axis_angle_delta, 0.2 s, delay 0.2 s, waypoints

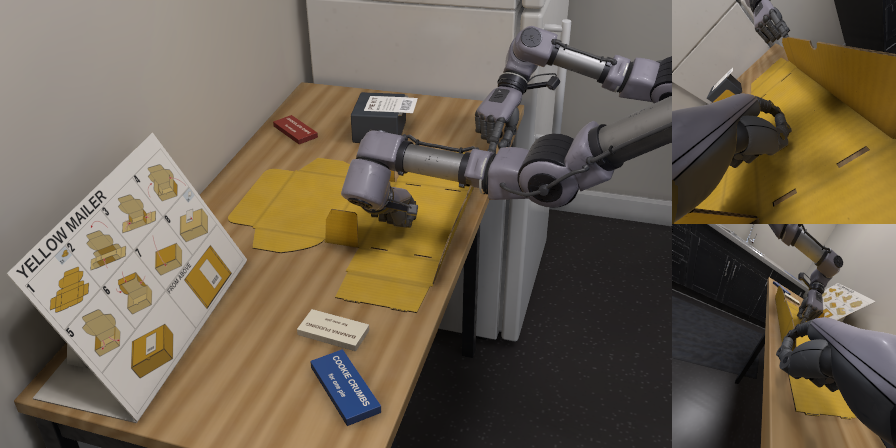R 465 -246 886, -1 27 -96, 29 92 26, 0, tips 33 78 95, 26 110 121, 5 40 64, -11 37 59, -27 36 55. L 597 64 855, 0 -9 -100, 1 100 -9, 0, tips 32 -78 95, 26 -110 121, 5 -41 64, -11 -37 59, -27 -36 55. Base. Camera 167 1328 1809, 33 -75 -57, -93 -36 -7

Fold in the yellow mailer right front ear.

right position: 6.0 1.3 0.3; rotation: -0.96 0.00 -0.30 0.1; thumb: 0.1 0.1 0.0; index: 0.0 0.0 0.0; middle: 0.0 0.0 0.1; ring: 0.0 0.0 0.0; little: 0.0 -0.1 0.1
left position: -0.5 0.5 -1.1; rotation: 0.99 0.01 0.10 2.9; thumb: 0.1 -0.1 0.0; index: -0.2 2.0 0.4; middle: 0.0 0.0 0.0; ring: 0.0 0.0 0.0; little: 0.0 0.1 0.1
base: 0.0 0.0 0.0
